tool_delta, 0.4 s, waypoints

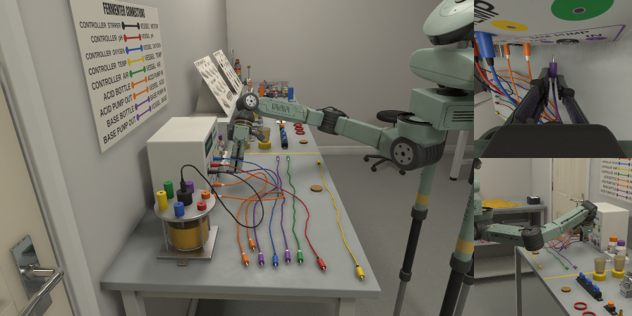R -22 459 1043, -20 84 -51, 5 53 85, 13. Base. Camera 528, -1 37 93, 100 4 0

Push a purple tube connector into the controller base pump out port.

R503486523501500501487 B500500500
